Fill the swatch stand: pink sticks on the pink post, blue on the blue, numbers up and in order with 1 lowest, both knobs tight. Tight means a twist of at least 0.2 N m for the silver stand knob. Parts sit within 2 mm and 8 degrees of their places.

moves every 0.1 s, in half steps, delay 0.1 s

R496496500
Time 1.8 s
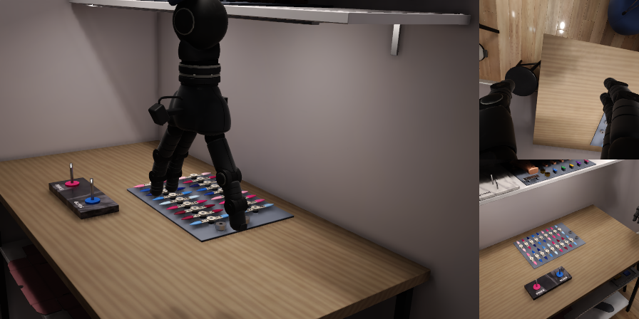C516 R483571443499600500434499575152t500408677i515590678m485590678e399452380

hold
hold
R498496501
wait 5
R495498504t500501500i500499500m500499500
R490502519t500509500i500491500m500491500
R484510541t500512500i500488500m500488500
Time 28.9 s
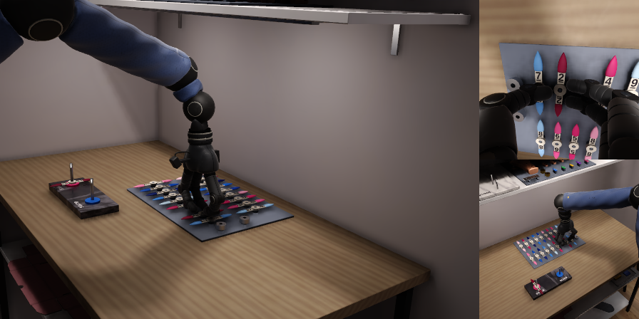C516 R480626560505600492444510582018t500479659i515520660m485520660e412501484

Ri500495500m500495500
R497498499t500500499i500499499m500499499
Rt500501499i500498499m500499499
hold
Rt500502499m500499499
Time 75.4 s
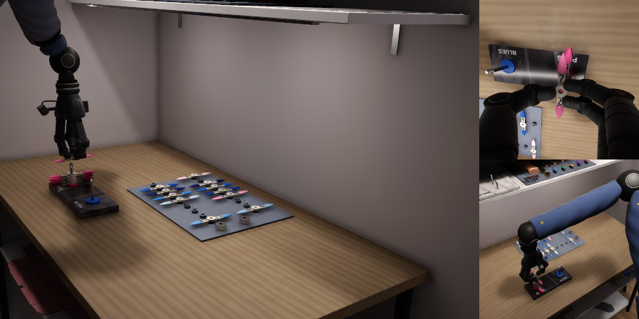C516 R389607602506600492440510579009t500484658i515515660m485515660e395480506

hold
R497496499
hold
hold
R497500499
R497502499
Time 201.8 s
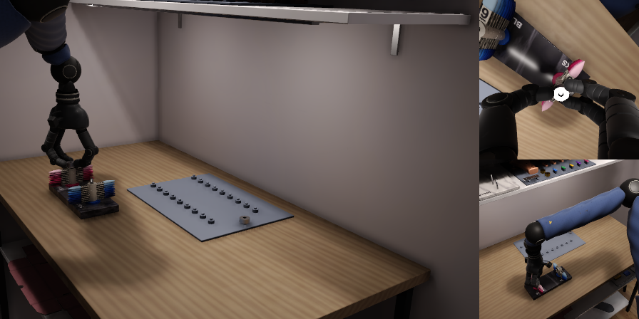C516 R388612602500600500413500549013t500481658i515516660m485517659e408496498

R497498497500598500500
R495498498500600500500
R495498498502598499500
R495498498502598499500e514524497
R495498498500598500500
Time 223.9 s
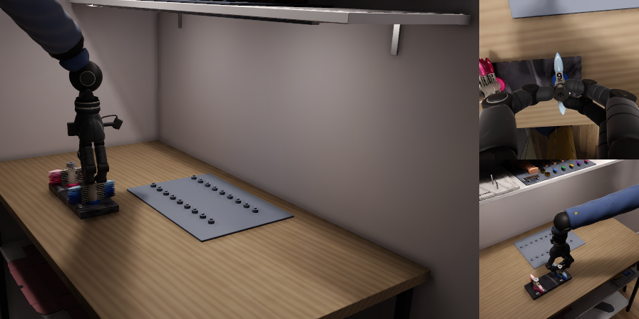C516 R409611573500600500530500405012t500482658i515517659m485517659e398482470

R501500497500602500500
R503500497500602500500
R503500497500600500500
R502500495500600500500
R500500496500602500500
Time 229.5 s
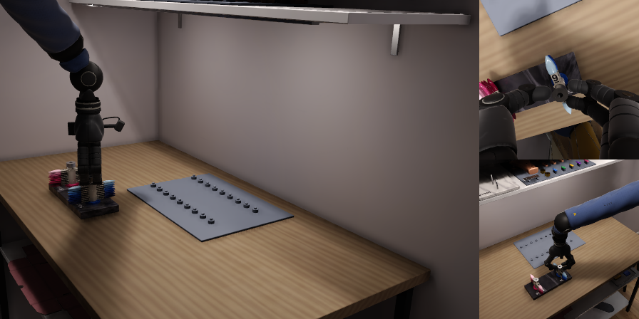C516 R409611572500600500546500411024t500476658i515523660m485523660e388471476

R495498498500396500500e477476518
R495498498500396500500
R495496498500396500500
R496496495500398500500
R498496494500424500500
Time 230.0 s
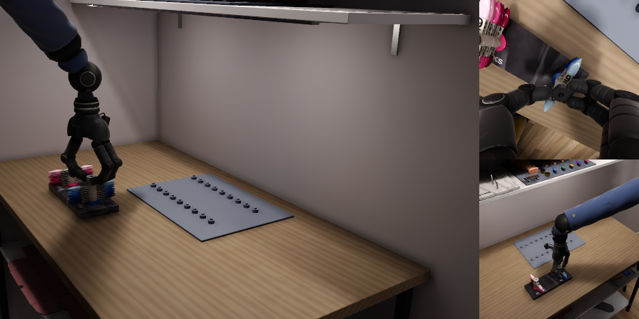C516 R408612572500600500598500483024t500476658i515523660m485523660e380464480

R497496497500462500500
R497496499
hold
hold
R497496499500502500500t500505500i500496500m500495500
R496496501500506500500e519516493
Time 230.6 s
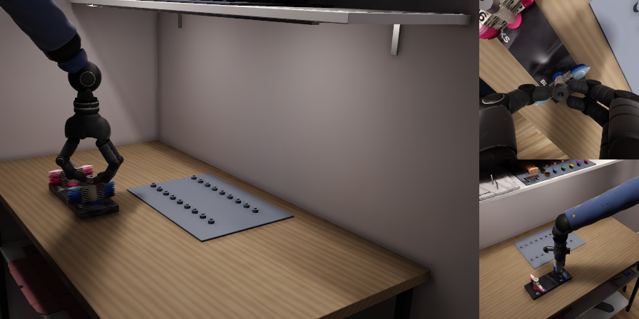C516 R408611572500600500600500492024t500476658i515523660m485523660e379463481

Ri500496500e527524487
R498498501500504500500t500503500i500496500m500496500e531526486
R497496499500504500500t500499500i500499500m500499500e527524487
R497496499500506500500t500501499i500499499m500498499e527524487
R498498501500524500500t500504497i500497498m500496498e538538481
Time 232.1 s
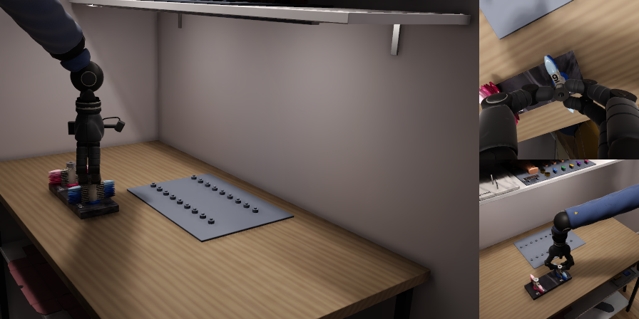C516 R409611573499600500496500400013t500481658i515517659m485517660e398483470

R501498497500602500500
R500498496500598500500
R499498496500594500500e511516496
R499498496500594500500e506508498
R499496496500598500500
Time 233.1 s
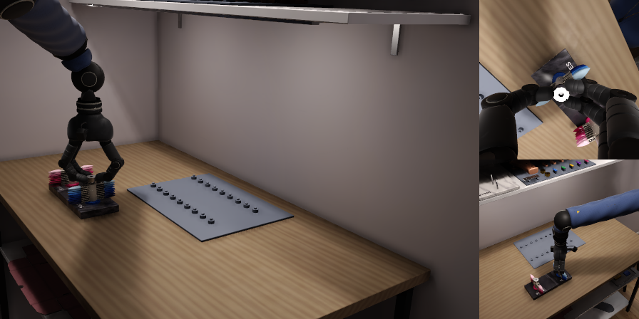C516 R410611572500600500406500535013t500481658i515517659m485518660e405494466

R496498495502598499500
R494498496500598500500
R494498496500598500500
R495498498500600500500
R495498498500600500500
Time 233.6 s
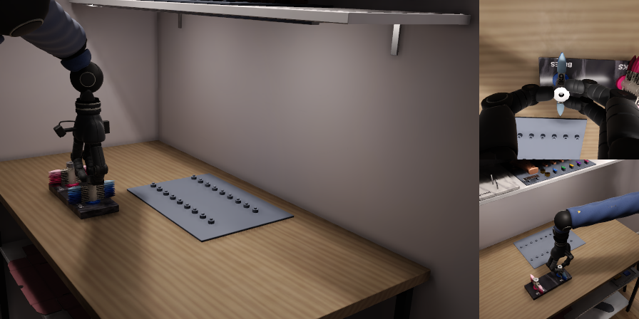C516 R409611571500600500468500595013t500482658i515517659m485518660e409500464

R493498498500598500500
R494498500500598500500
R494498500500596500500
R496498500500594500500e496492501
R496498500500580500500e486472503
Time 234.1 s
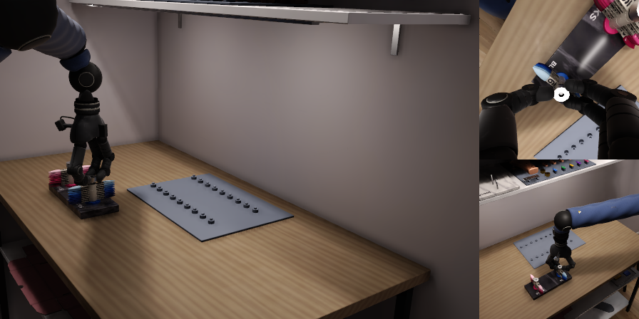C516 R409612571499600500553500585013t500482657i515517659m485517659e410503464

R496496500500548500500
hold
hold
R497498499501496497500t500504499e496492500
R497498499501494497500t500502499i500498499m500498499e488482503
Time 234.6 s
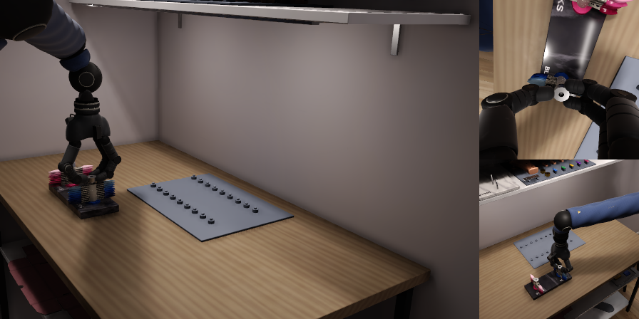C516 R408612571500600500569500572013t500482657i515517659m485518660e408499465

R497496499500494500500t500499500i500501500m500501500e487478505
R497498499500490500500t500498500i500502500m500502500e487480505
R499498498500458500500t500497500i500503500m500503500e489480504
R499496498500424500500t500496500i500504500m500503500
R501496497500404500500t500497500m500503500
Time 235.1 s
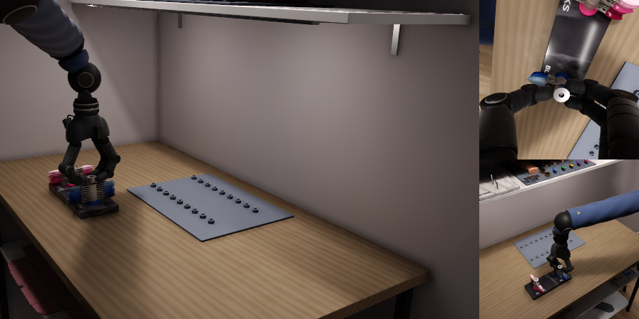C516 R408611571500600500544500590019t500479658i515520660m485521660e404492466

R501498497500402500500
R501496497500402500500m500501500
R500494500500406500500
R499496498500408500500e497496503
R500498500500406500500t500499501
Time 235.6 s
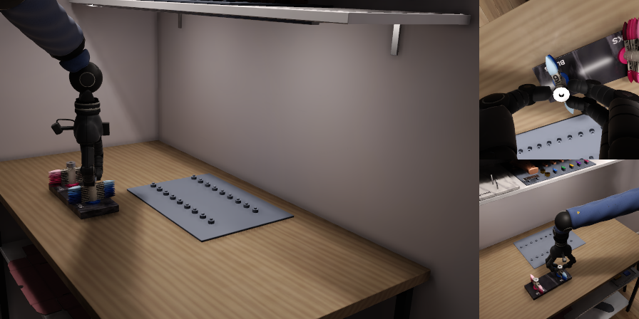C516 R409611571500600500460500592023t500477658i515522660m485523660e401488467

R500498500500404500500
R500496500500402500500
R500496500500402500500
R501496502500400500500
R499496503500400500500
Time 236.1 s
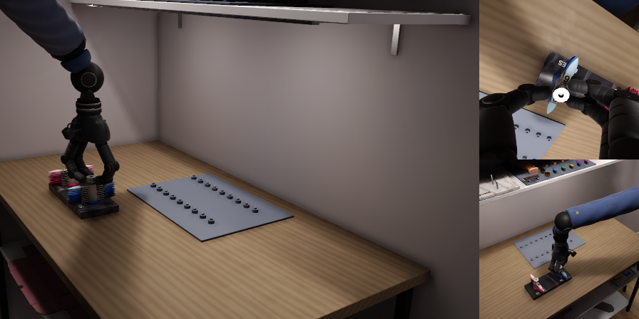C516 R410612571499600500404500527024t500476659i515522660m485523660e398482470

R498496501502398499500
R498496501502398499500e481476512
R498496501500396500500
R497496503499396498500
R494496502500398500500
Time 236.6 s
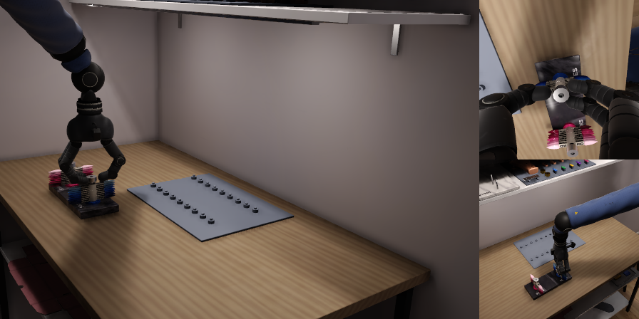C516 R410612572500600499421499439024t500476659i515522660m485523660e392475474

R496496500500398500500
R496496500502396499500
R496498500502396499500e479476517
R494496500500398500500
R494496500500398500500
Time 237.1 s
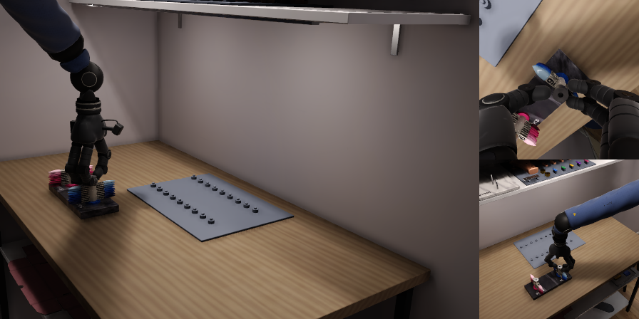C516 R409612573500600500502500400024t500476659i515522660m485523660e385468478

R496496500500396500500
R497496497500396500500
R495496498500396500500
R494496496500398500500
R494496496500398500500e474480521
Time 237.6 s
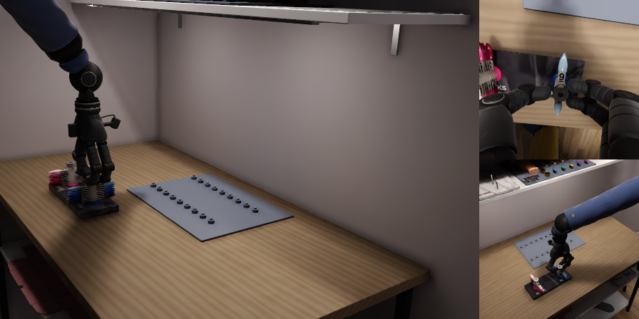C516 R408612572500600500576500435024t500476659i515522660m485523660e379462483

R496498495500398500500
R497496497500426500500
R497496499502466499500
hold
R499498498500500500500
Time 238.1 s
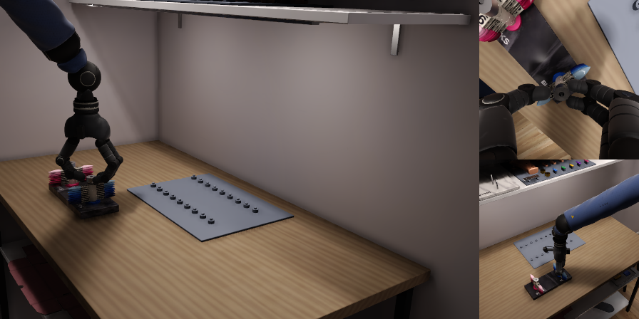C516 R408612572500600500600500490024t500476659i515522660m485523660e374458485

hold
Rt500502500i500499500m500499500
R497496499500502500500t500505500i500496500m500495500
R497496499500506500500t500505500e520514490
R498496501t500504500i500496500m500495500e528522485
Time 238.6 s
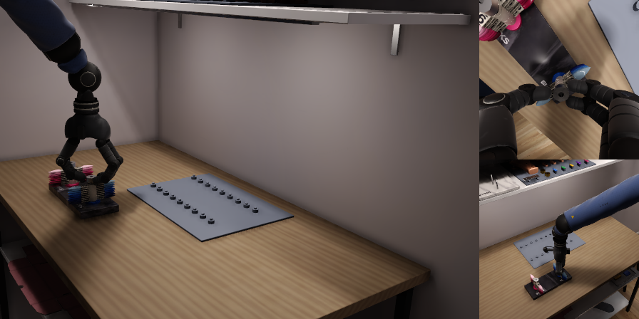C516 R408612572500600500599500489019t500479659i515521660m485520660e375459485

R498496501500504500500t500499500i500500501m500499500e530524484
R497496499500504500500t500501499i500499500m500498499e526522485
R497498499500506500500t500503497i500497498m500497498e528524485
R497498499500526500500e541536478
R498496501500554500500t500504498m500496498
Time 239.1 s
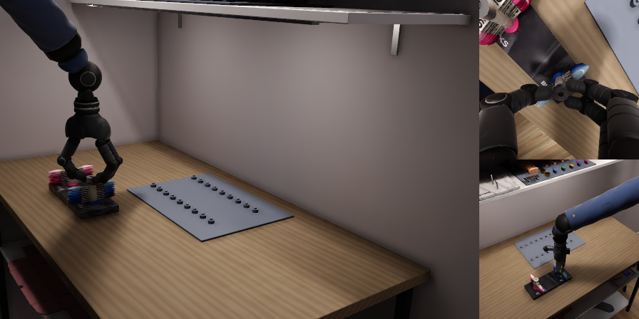C516 R408612572499600500598501479016t500480658i515519659m485519660e382465479

R498496501500572500500i500497499
R498496501499586498500t500504498m500496498
R499496503499596498500t500505498i500496499m500495499
R501496502500602500500
R500496500500602500500t500505498m500495498
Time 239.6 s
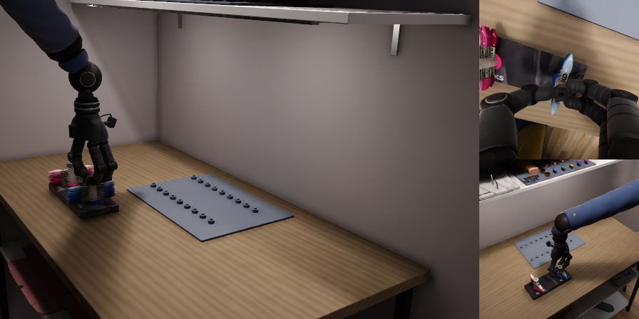C516 R409612573500600500554500416015t500481658i515518660m485518660e389472475

R502498499500602500500
R500498500500604500500
R500496500502604499500
R501496497500602500500
R501496497500602500500
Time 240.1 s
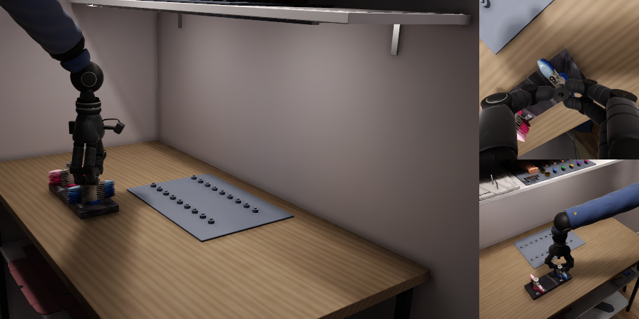C516 R409611573499600500465500406014t500481658i515517659m485518660e396480471

R501498497500604500500
R499496496499604498500
R499498496500602500500e517524495
R499498496500602500500
R498496494500600500500
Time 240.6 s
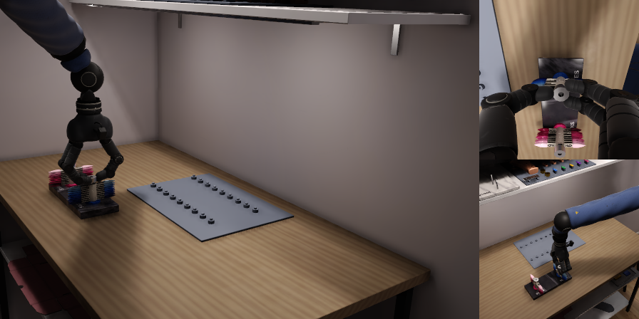C516 R410612572500600500404500472014t500481658i515517659m485518660e400486468

R498498494500596500500e509514496
R496498495500592500500
R496496495500594500500
R497498497500596500500
R496498495500598500500e516524496
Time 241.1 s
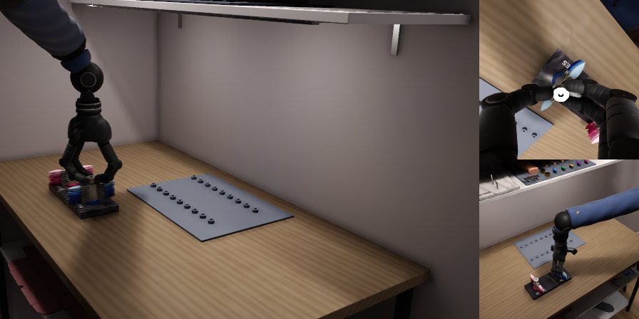C516 R410612571500600500416500555014t500481658i515517659m485518660e403491466

R494496496500598500500t500505498i500496499m500494498
R495496498500598500500
R495498498500598500500
R495498498500598500500
R493498498500598500500
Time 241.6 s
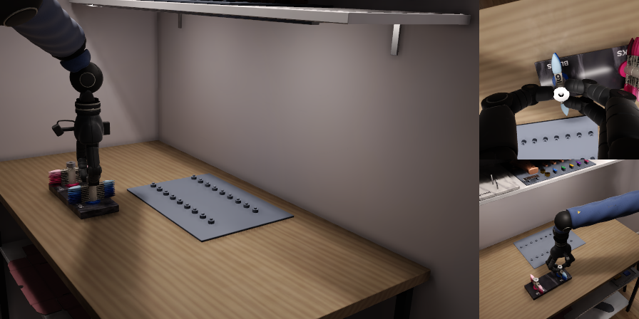C516 R409612571500600500481500598014t500481658i515517660m485518660e407496465

R493498498500598500500
R496498500500598500500
R496498500500598500500
R496498500500574500500
R496498500500536500500
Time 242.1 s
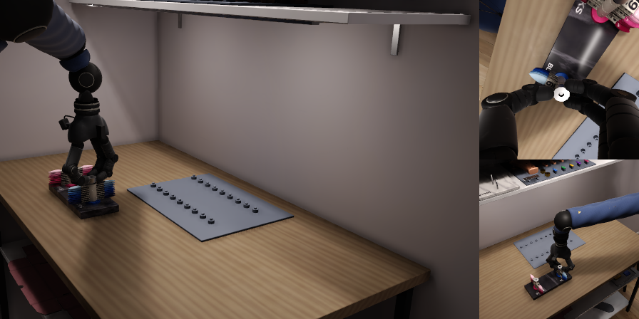C516 R408612571499600500566500575014t500481658i515517660m485518660e410502465

hold
hold
Ri500496498e498498501
R497498499500496500500t500502499i500498499m500497499e494488500
R497496499499494498500t500499500i500500501m500500501e490480502
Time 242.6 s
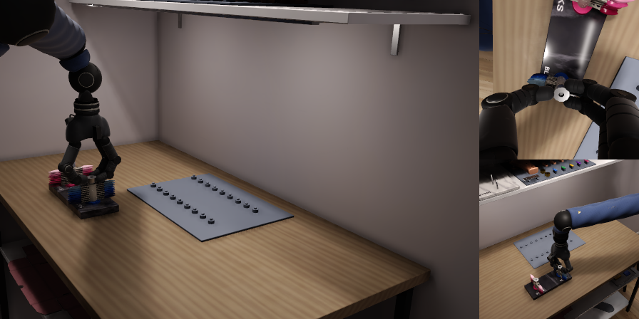C516 R408612571499600500569501572014t500481658i515517660m485518660e409500465

Rt500498500i500502500m500502500e489478504
R497498499500490500500t500497500i500503500m500503500e488480503
R499498498500458500500t500496500i500504500m500504500e489482500
R500498496502424499500t500497500m500503500
R499496498500406500500i500503500
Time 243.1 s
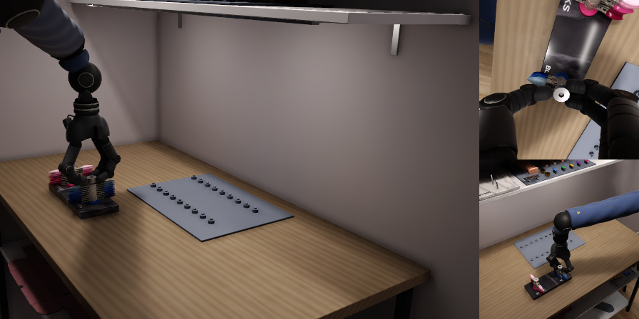C516 R408612571500600500544500590022t500477658i515521660m485522661e405494466

R499496498500402500500e487480505
R500496500500402500500
R501496497500402500500
R502496499500404500500
R502498499500406500500e501498502
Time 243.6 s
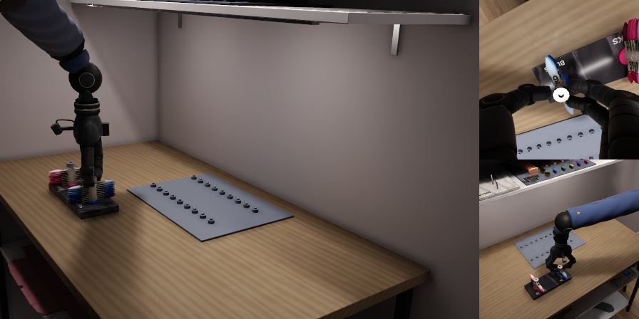C516 R409612571500600500467500594024t500476658i515523660m485523661e401488467

R500496500500408500500
R500496500500406500500
R498496501500402500500
R498496501500400500500
R499496503500398500500
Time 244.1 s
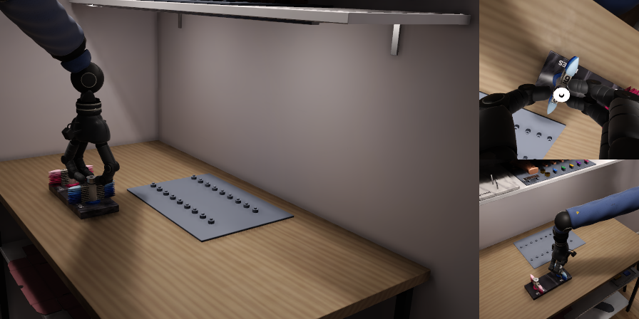C516 R410612571499600500404499527024t500476658i515523660m485523661e399484469

R499496503500398500500
R499496503502398499500
R498496501502396499500
R497496499499398498500
R496496501499398498500e479474519
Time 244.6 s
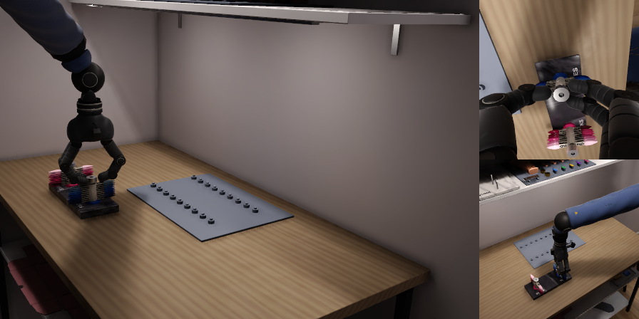C516 R410612572499600500415499447024t500476658i515523660m485523661e394477472

R494496502500398500500
R494498502500398500500
R496496500500398500500e481478516
R496496500500396500500
R495496498500398500500
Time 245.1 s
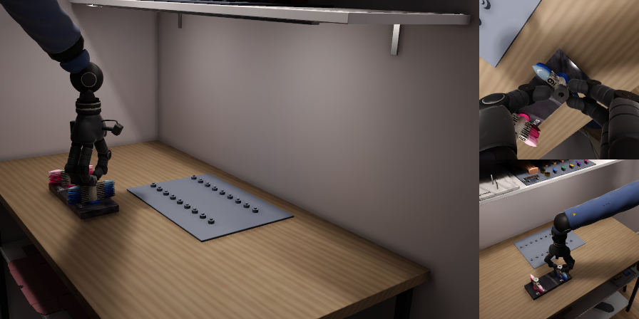C516 R409612573500600499501499400024t500476658i515523660m485523661e387470477

R495496498500398500500e479478517
R495496498500398500500
R495496498500398500500
R495496498500398500500
R496498495500398500500e476480520
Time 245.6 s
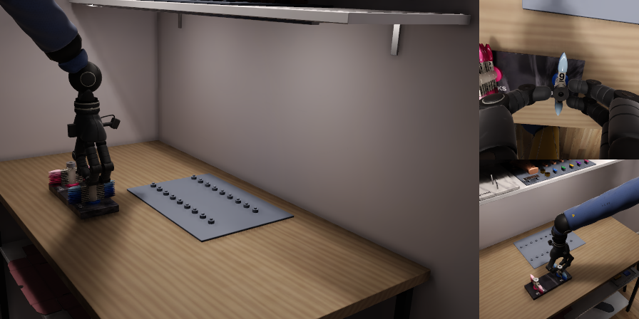C516 R408612572500600499581500441024t500476658i515523660m485523661e380463481

R497496497500400500500
R497496497500430500500
R497496499501470502500
hold
hold
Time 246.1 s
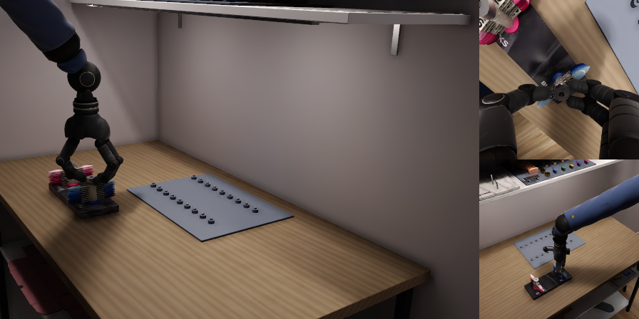C516 R408612572499600500599501487024t500476658i515523660m485523661e376460484

R497498499499504498500t500503500i500497500m500497499e514510497
R496496500499506498500t500506500i500495500m500494499e522516489
Ri500495500e526522485
R497498499500504500500i500495500m500499500e526522485
R497498499500504500500t500499499i500499499m500499499e527522487
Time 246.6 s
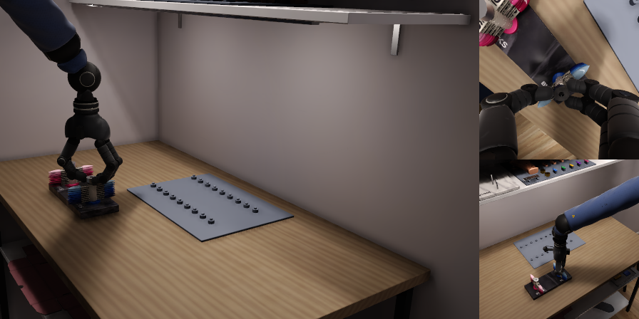C516 R408612572500600500599500484017t500480659i515520661m485519660e380463481

R497498499500510500500t500501498i500498498m500498498e532528483
R498498501500534500500t500504497i500496497m500495498e541538478
R498498501500560500500t500503499i500497499m500497499
R498496501500576500500i500498499
R500496500500588500500t500502499
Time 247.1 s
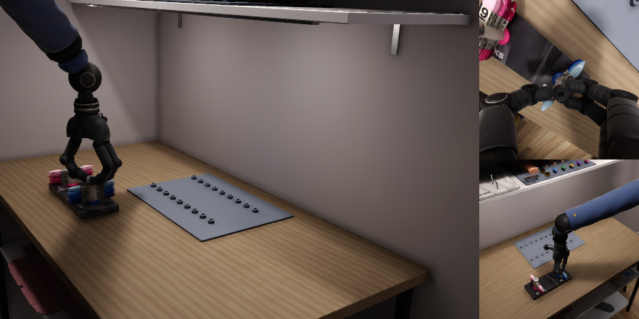C516 R408612572500600500589500454014t500481657i515518659m485518659e387470476

R500496500500598500500t500503498i500498499m500497499
R500498500500602500500
R500498500500602500500t500505498i500496499m500496499
R502496499499602498500
R501496497499602498500
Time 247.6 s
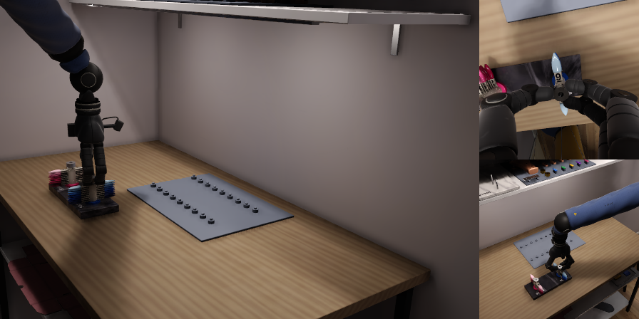C516 R409612573499600500521500402013t500481657i515517659m485517659e394478473

R501498497502602499500t500505498
R501498497502602499500m500496499
R500498496500602500500i500496499
R500498496500602500500
R500498496500602500500e519526493
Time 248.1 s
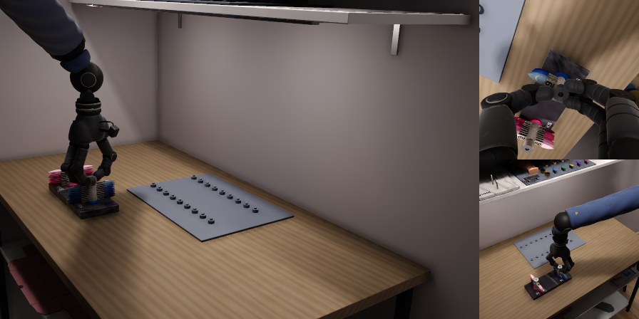C516 R409612572500600500428500431013t500481658i515517659m485517660e400485469

R500498496500598500500
R499498496500596500500e511516496
R498498494500596500500e507510495
R498498494500598500500
R498498494500602500500
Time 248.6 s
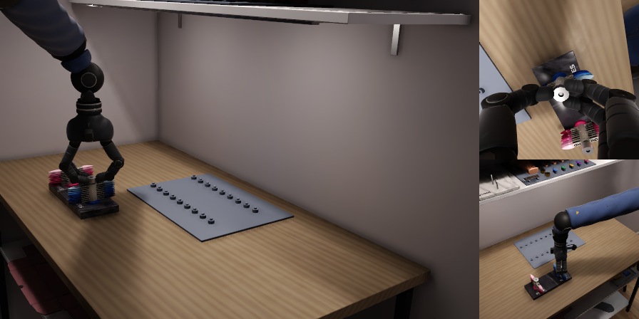C516 R410612572500600500400500503013t500481658i515516660m485517660e402489468

R495498493500602500500
R495498493500602500500
R494498496500600500500
R494498496500598500500e515522494
R494498496500596500500
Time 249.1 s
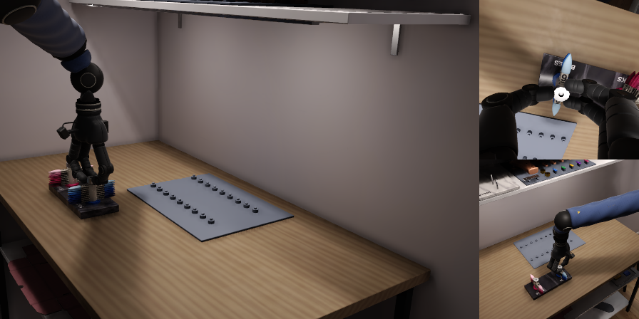C516 R409612571500600500449500586013t500482658i515517660m485517660e406495465

R494498496500598500500
R493500498500598500500
R493498498500598500500
R493498498500598500500
R493500498500598500500
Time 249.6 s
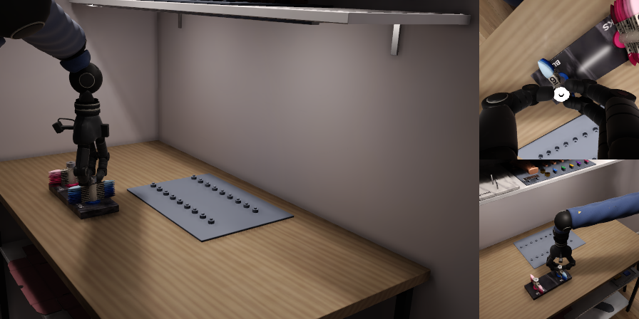C516 R409612571500600500534500594013t500482658i515517660m485517660e409501464

R494498500500588500500
R496498500500554500500
hold
hold
Rm500495497
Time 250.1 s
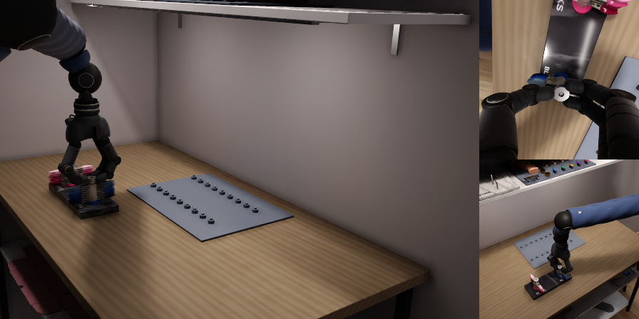C516 R408612571500600500569500572013t500482658i515517660m485517660e411503464

R497498497500496500500t500502499i500498499m500498499e494490502
R497498497500494500500t500499500i500500501m500500501e489478504
Rt500498500i500502500m500502500e485474506
R497498499500490500500t500497500i500503500m500503500e487478505
R499498496500458500500t500496500i500504500m500504500e489482504
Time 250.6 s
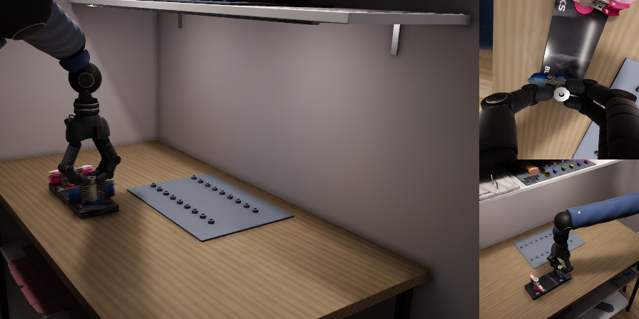C516 R408612571499600500566501575017t500480658i515519660m485519660e407497465

R499498498500424500500i500503500
R499498498500406500500i500503500m500503500
R499496498502402499500
R501494497502402499500i500501500
R501496497500400500500
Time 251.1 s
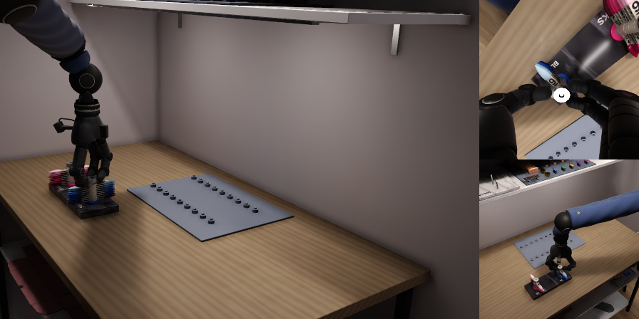C516 R409612571500600500502500600023t500477658i515523660m485523660e404492465

R502498499499400498500t500499501
R501496502499406498500m500499500e485476510
R500496500500408500500e495494504
R500496500500406500500
R500498500500400500500
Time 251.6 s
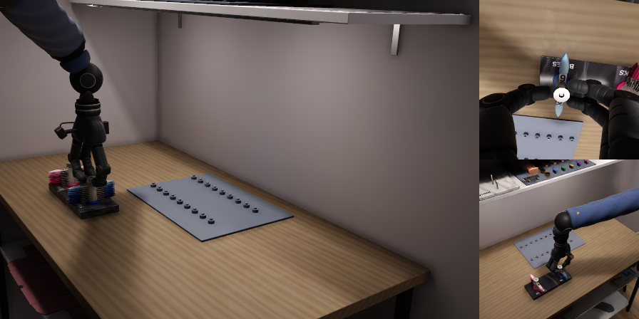C516 R409612571500600500425500566024t500476659i515523660m485523660e401488467

R499496503500398500500
R499496503500398500500
R498496501500398500500
R498496501500398500500
R496496501502398499500
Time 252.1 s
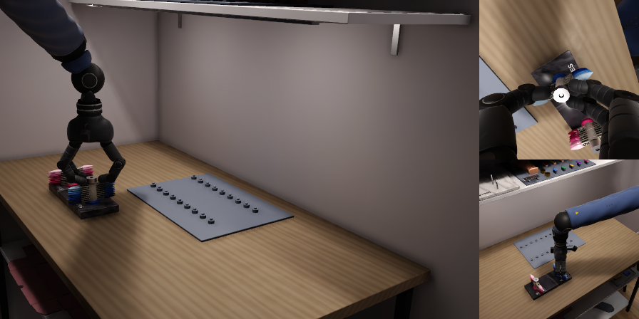C516 R410612572499600499404499471024t500476659i515523660m485523660e397482471

R496496501502398499500
R496496501500400500500
R496496501499400498500
R496496501499398498500e479474519
R496498500500398500500
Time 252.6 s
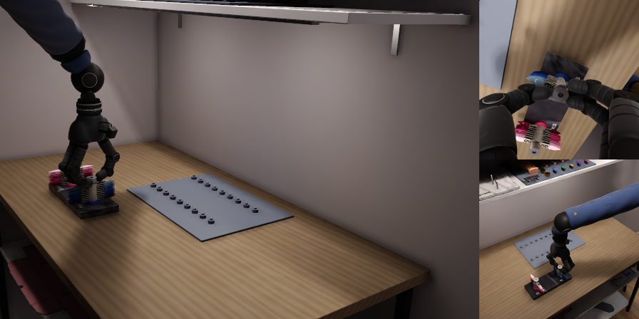C516 R409612572500600500456500410024t500476659i515523660m485523660e391475474

R494496500500398500500
R495496498500398500500e481476516
R495496498500398500500
R494496500500398500500
R495498498500398500500
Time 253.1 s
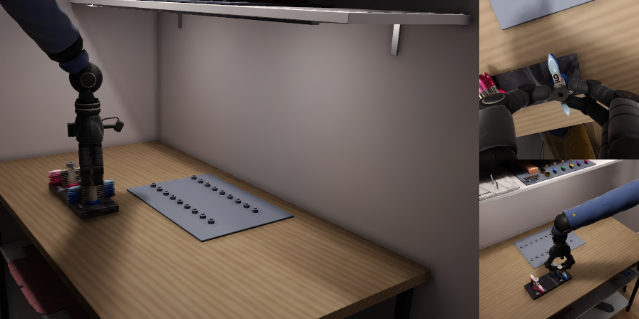C516 R408612572500600499545500411024t500476659i515523660m485523660e385467479

R497496497500398500500e476480516
R496496495500398500500
R494496496500398500500
R495496498500408500500
R497496497500444500500
